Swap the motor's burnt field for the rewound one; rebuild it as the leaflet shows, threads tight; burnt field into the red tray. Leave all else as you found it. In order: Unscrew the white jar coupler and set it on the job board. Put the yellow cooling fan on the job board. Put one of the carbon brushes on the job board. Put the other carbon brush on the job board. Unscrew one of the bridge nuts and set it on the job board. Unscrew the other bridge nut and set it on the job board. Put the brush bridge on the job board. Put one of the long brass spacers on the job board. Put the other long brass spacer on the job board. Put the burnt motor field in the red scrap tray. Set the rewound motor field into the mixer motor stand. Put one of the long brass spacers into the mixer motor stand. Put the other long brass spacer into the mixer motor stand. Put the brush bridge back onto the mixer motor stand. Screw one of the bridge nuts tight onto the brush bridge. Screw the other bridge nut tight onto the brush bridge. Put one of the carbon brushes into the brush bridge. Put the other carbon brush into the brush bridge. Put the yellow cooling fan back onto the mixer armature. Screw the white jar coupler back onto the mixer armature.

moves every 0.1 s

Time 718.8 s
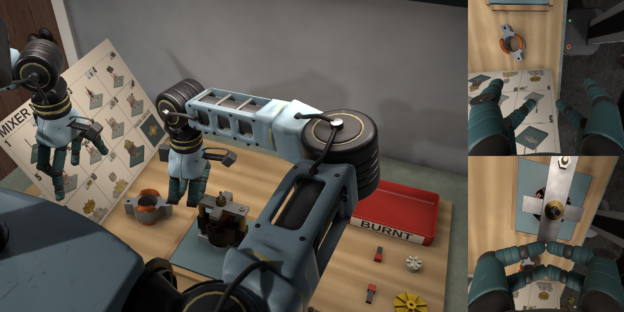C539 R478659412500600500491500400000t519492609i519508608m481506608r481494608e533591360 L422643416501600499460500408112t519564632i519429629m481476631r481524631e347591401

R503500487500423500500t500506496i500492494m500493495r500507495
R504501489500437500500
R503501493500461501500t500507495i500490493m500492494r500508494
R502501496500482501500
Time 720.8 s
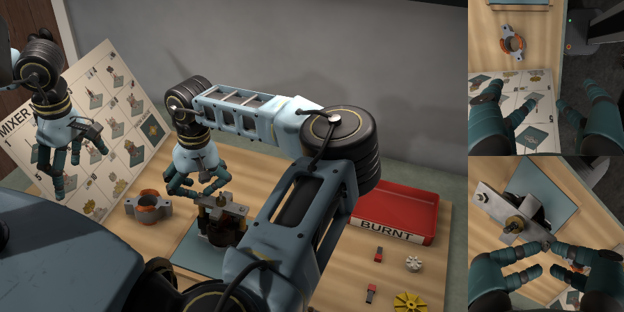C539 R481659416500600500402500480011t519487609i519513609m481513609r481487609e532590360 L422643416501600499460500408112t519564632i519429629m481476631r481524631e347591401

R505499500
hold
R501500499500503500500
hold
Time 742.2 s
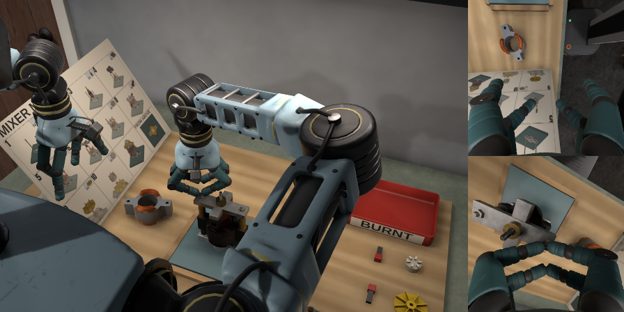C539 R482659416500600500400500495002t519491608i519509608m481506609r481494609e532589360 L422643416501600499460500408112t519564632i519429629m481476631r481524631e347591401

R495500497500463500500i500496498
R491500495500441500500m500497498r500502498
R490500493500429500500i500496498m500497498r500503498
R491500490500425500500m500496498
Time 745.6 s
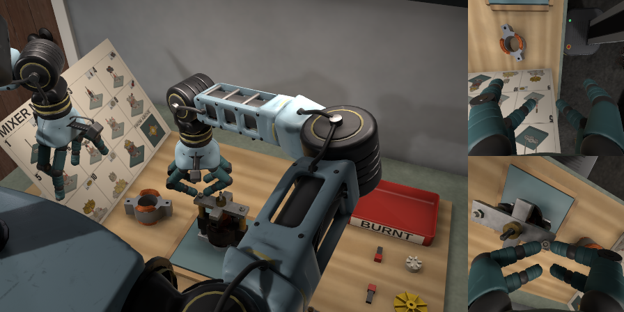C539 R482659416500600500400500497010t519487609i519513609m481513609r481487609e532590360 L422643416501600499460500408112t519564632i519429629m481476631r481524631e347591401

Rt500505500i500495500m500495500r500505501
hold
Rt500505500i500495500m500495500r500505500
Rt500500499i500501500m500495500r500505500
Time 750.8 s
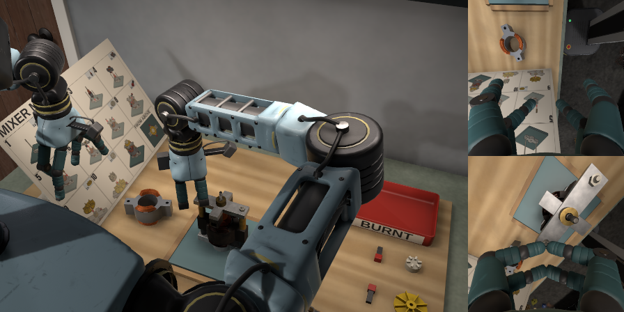C539 R478659410500600500521500402000t519492608i519509609m481506607r481494607e534592359 L422643416501600499460500408112t519564632i519429629m481476631r481524631e347591401

Rt500506496i500491494m500493495r500507495
hold
R501500499
R501499499
R501497499
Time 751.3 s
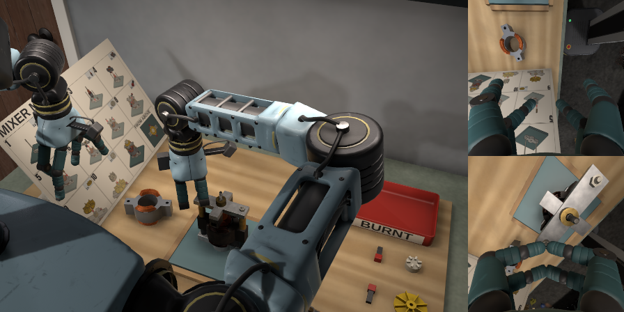C539 R478659410500600500522500402000t519492608i519509609m481506607r481495607e534592359 L422643416501600499460500408112t519564632i519429629m481476631r481524631e347591401

R500495498
R500494498
R500493498
R500494499
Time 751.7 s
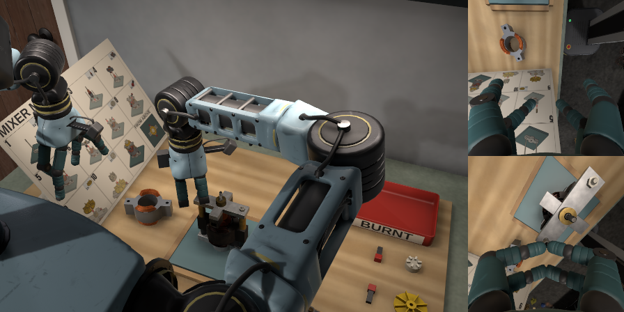C539 R478657410500600500521500402000t519493608i519509610m481506607r481495607e534591359 L422643416501600499460500408112t519564632i519429629m481476631r481524631e347591401

R500495499
Ri500489491
hold
hold
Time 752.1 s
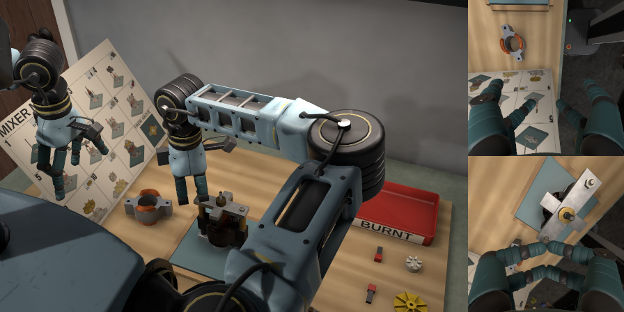C539 R477656410500600500521500402000t519493608i519509610m481506607r481495607e534591359 L422643416501600499460500408112t519564632i519429629m481476631r481524631e347591401

R501493498
R501486498
R501478499
R502474496500498500500
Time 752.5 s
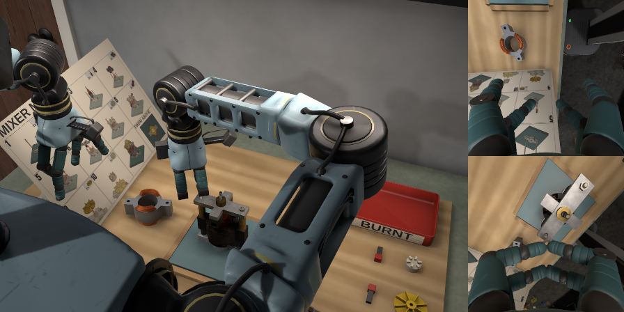C539 R478651410500600500522500402000t519493608i519509610m481506607r481495607e534589359 L422643416501600499460500408112t519564632i519429629m481476631r481524631e347591401

R514474485500491500500
R528477471500481500500t500504498
R542485457500472500500
R552494447499465500500
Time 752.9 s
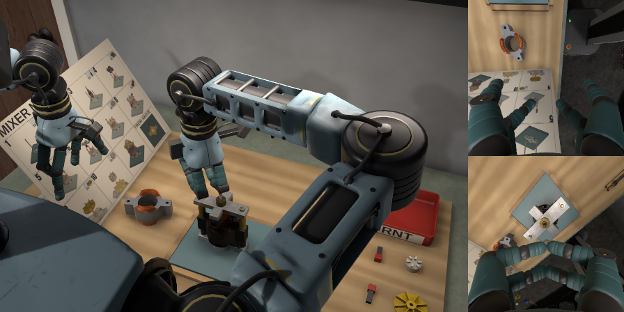C539 R487644401500600501543501410000t519493608i519509610m481506607r481495607e542586351 L422643416501600499460500408112t519564632i519429629m481476631r481524631e347591401

R556500442499462500500
R557503441499460499500
R557506441499460499500e538511428
R554511443499461499500
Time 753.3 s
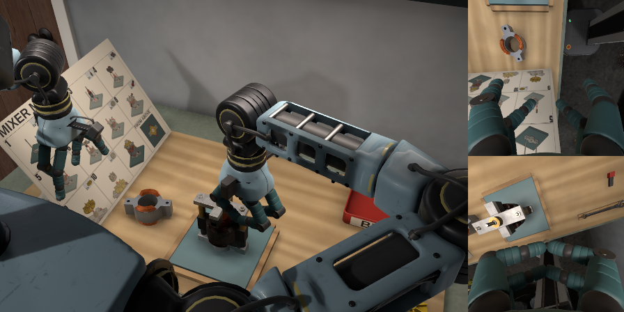C539 R506645381500600501578501438000t519493608i519509610m481506607r481495607e558590329 L422643416501600499460500408112t519564632i519429629m481476631r481524631e347591401

R543524453499469500500
R531539466499477500500
R517551480
R508555491499494499500
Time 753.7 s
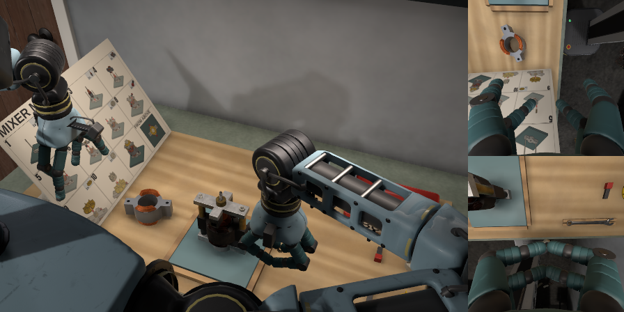C539 R516658371499600500591501459000t519493608i519509610m481506607r481495607e563596311 L422642416501600499460500408112t519564632i519429629m481476631r481524631e347591401

R502557496
R500557498
R499557498e498516511
R499556498i500489490e497513514
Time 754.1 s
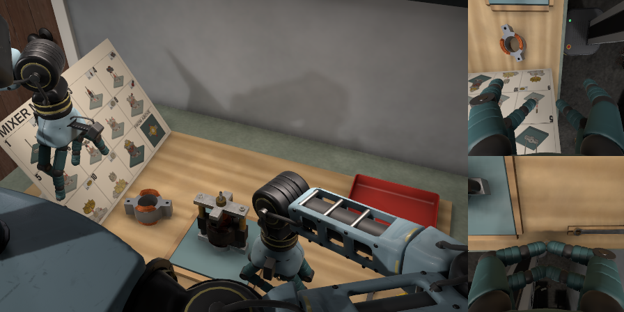C539 R516678370500600499592500460000t519493608i519509610m481506607r481495607e563602313 L422643416501600499460500408112t519564632i519429629m481476631r481524631e347591401

R499549498e496513514
R500540499
R499528499
R500519499
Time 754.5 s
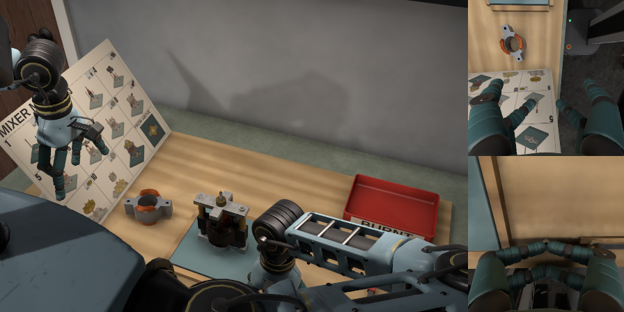C539 R516691370500600499592500460000t519492609i519509609m481506607r481495607e562606317 L422643416501600499460500408112t519564632i519429629m481476631r481524631e347591401

hold
R500504499
hold
hold
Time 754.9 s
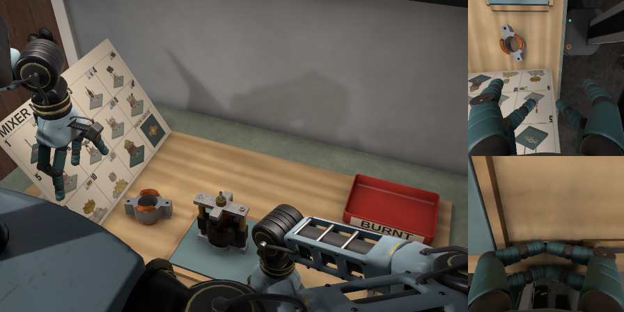C539 R516693370500600500592500460000t519492609i519508608m481506607r481495607e562607317 L422643416501600499460500408112t519564632i519429629m481476631r481524631e347591401

Rt500504497i500493495m500495497r500505496
R499501499500499500500t500502499i500498499m500498499r500502499
Rt500499500i500501500m500501500r500499500
R499498499500500500500t500497500i500504500m500503500r500497500
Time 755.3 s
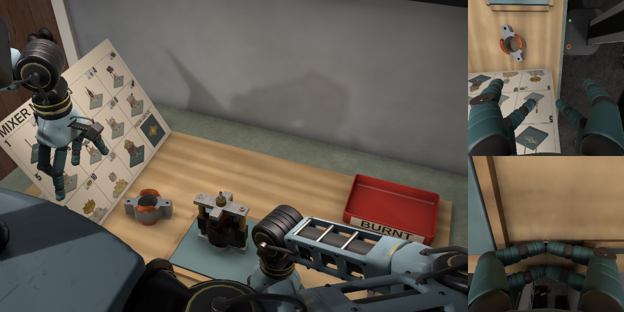C539 R516693370500600500592500460001t519491609i519509608m481507608r481493608e562607317 L422643416501600499460500408112t519564632i519429629m481476631r481524631e347591401

R500486499t500494500i500505500m500505499r500495499
R500472499m500506500r500494500
R500460499m500505501r500495501
R499454499
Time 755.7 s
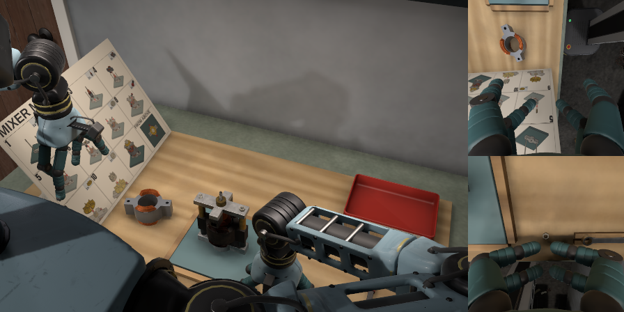C539 R516684370500600500592500460011t519486609i519513608m481512608r481488608e563605315 L422643416501600499460500408112t519564632i519429629m481476631r481524631e347591401

R499452499r500498501
R500451499i500501501m500501501
R500451499
R500451499
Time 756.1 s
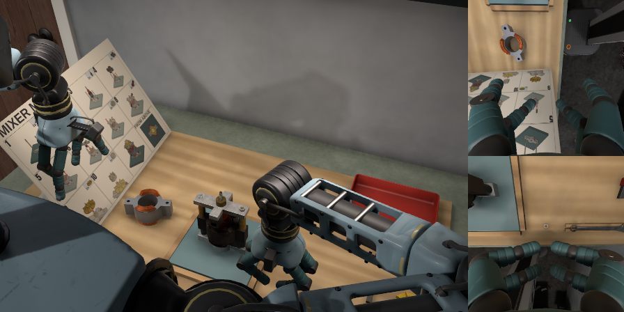C539 R516667370500600501592500460012t519486609i519514609m481513609r481486609e563600311 L422643416501600499460500408112t519564632i519429629m481476631r481524631e347591401

R499450501499499500500e499483500
R496451504499498500500
R489456518499492500500
R481464533499485500500
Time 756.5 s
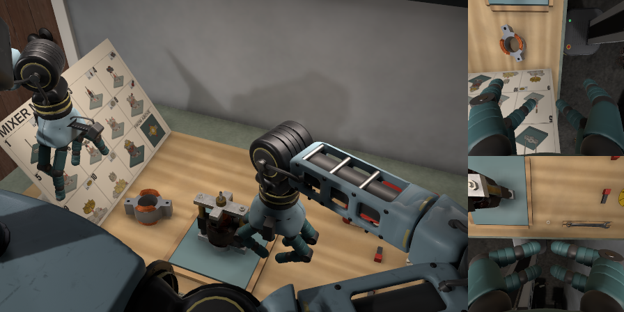C539 R515652374500600500594500465012t519486609i519514609m481514609r481486609e563595313 L422642415501600499460500408112t519564632i519429629m481476631r481524631e347591401

R473477549500479500500
R469488557500476500500
R469495554500477500500
R474498545501480500500
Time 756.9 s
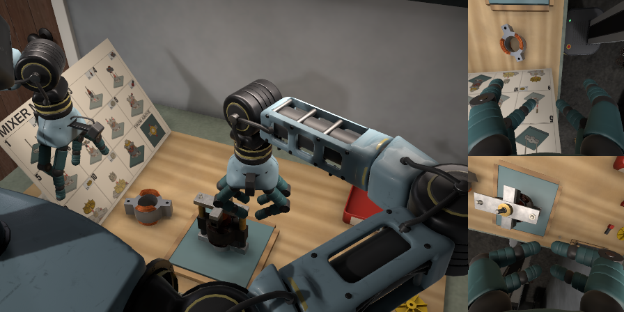C539 R505647392500600498600499490012t519486609i519514609m481514609r481486609e557591333 L422643416501600499460500408112t519564632i519429629m481476631r481524631e347591401

R483499528501487500500
R491500513502493501500
hold
R500500500
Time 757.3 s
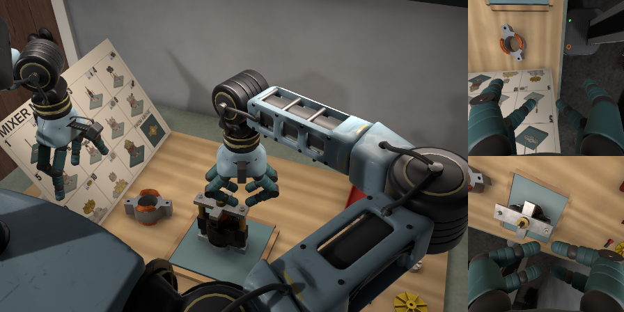C539 R502647397500600500600500499012t519486609i519514609m481514609r481486609e552591340 L422643416501600499460500408112t519564632i519429629m481476631r481524631e347591401

hold
hold
R500509499t500501499i500498498m500498499r500502499
R500519499t500503498i500495497m500496497r500504497
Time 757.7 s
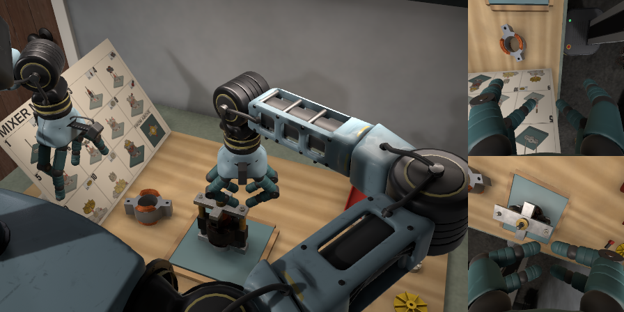C539 R502649398500600500600500499011t519486609i519513609m481513609r481487608e553591340 L422643416501600499460500408112t519564632i519429629m481476631r481524631e347591401

R500525499t500501499i500498499m500499499r500501499e499507503
R500526499t500500501i500501501m500501501r500499501
R500523498
R500518498
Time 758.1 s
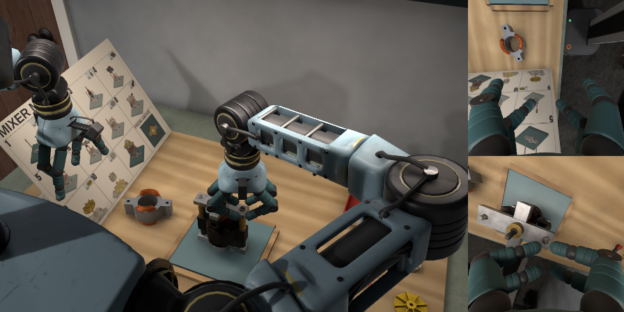C539 R502657398500600500600500499010t519487609i519513609m481513609r481487608e553594340 L422643416501600499460500408112t519564632i519429629m481476631r481524631e347591401

R500511498
R500505499
hold
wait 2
Rt500505500i500495500m500495500r500505500
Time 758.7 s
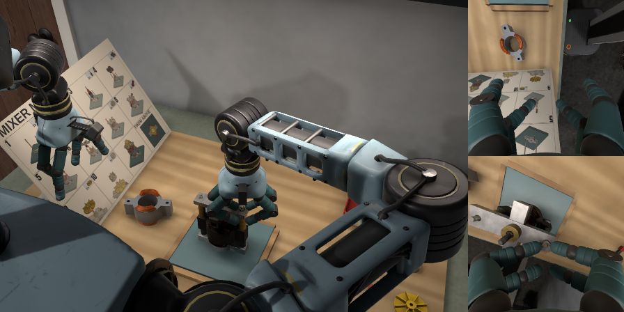C539 R502660398500600500600500499010t519487609i519513609m481513609r481487609e553595340 L422643416501600499460500408112t519564632i519429629m481476631r481524631e347591401

hold
Rt500505500i500495500m500495500
Rt500499500m500495500r500505500
R502500499500487499500t500499500i500501500m500495500r500505500
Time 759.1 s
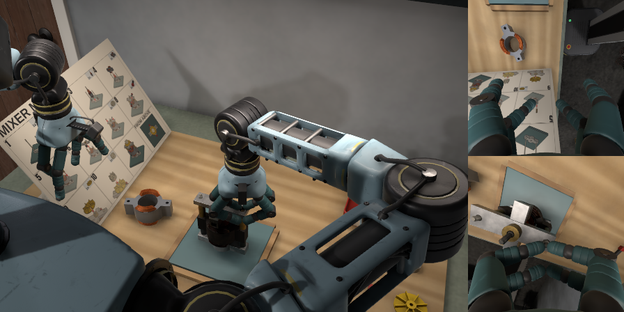C539 R502659398500600500600500499002t519491609i519509609m481508609r481491609e553595340 L422643416501600499460500408112t519564632i519429629m481476631r481524631e347591401

R506500500500465499500t500504497i500495496m500496496r500504496
R509500502500444500500t500506497i500493495m500495495r500505495
R510500504500433500500t500504499i500496498m500498497r500502497
R509500505500429500500t500504498i500495497m500497498r500503498e500500500
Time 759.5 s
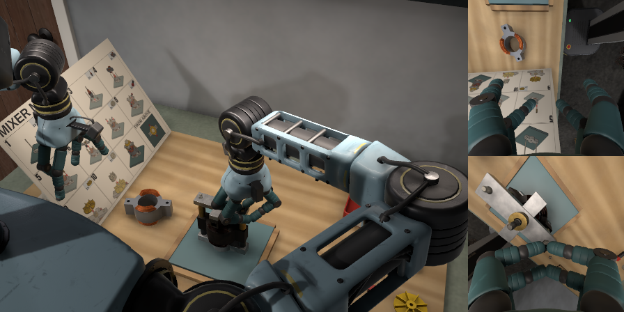C539 R505659398500600500587500549001t519491609i519509609m481506608r481494608e553596340 L422643416501600499460500408112t519564632i519429629m481476631r481524631e347591401

R508500507500427500500i500494497m500497498r500503498e498499503
R507500509500427500500t500504497i500494496m500496497r500504497e498499503
R504500510500427500500i500493496m500495497r500505497
R502500510500427500500
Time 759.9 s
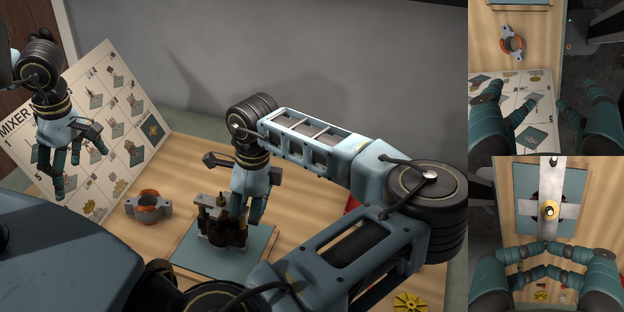C539 R507659401500600500521500598000t519492609i519508609m481506608r481494608e553595340 L422643416501600499460500408112t519564632i519429629m481476631r481524631e347591401

R500500511501427500500t500505496i500492495m500494496r500506496
R499500508501439500500
R499500505501462500500t500506496i500491494m500493495r500507495
hold
